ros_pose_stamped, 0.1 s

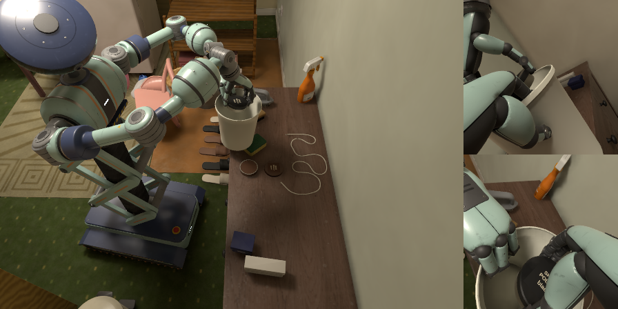R 584 112 269, -17 -21 -96, 71 65 -27, 69, tips 16 6 124, 21 91 126, 4 90 126, -13 85 122. L 532 161 210, 23 -39 -89, -47 76 -46, 0, tips 16 -40 124, 22 -57 124, 8 -51 125, -12 -50 121. Camera 769 -703 1043, -15 59 -80, 98 21 -3
right_pose: {position: {x: 0.5843, y: 0.1119, z: 0.2687}, orientation: {x: -0.397, y: -0.908, z: 0.131, w: 0.037}}
right_gripper: {position: 0.0690}
right_thumb: {thumb_x: 0.0155, thumb_y: 0.0063, thumb_z: 0.1244}
right_index: {index_x: 0.0211, index_y: 0.0908, index_z: 0.1258}
right_middle: {middle_x: 0.0040, middle_y: 0.0897, middle_z: 0.1256}
right_ring: {ring_x: -0.0129, ring_y: 0.0850, ring_z: 0.1219}
left_pose: {position: {x: 0.5316, y: 0.1613, z: 0.2105}, orientation: {x: -0.266, y: 0.935, z: -0.227, w: 0.057}}
left_gripper: {position: 0.0000}
left_thumb: {thumb_x: 0.0164, thumb_y: -0.0403, thumb_z: 0.1237}
left_index: {index_x: 0.0215, index_y: -0.0567, index_z: 0.1237}
left_middle: {middle_x: 0.0085, middle_y: -0.0506, middle_z: 0.1248}
left_ring: {ring_x: -0.0122, ring_y: -0.0503, ring_z: 0.1209}

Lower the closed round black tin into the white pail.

right_pose: {position: {x: 0.5828, y: 0.1117, z: 0.2272}, orientation: {x: -0.397, y: -0.908, z: 0.131, w: 0.037}}
right_gripper: {position: 0.0539}
right_thumb: {thumb_x: 0.0158, thumb_y: 0.0221, thumb_z: 0.1236}
right_index: {index_x: 0.0202, index_y: 0.0821, index_z: 0.1256}
right_middle: {middle_x: 0.0037, middle_y: 0.0817, middle_z: 0.1245}
right_ring: {ring_x: -0.0128, ring_y: 0.0834, ring_z: 0.1219}
left_pose: {position: {x: 0.5314, y: 0.1612, z: 0.2111}, orientation: {x: -0.266, y: 0.935, z: -0.229, w: 0.058}}
left_thumb: {thumb_x: 0.0130, thumb_y: -0.0580, thumb_z: 0.1165}
left_index: {index_x: 0.0204, index_y: -0.0472, index_z: 0.1198}
left_middle: {middle_x: 0.0047, middle_y: -0.0388, middle_z: 0.1179}
left_ring: {ring_x: -0.0117, ring_y: -0.0480, ring_z: 0.1197}
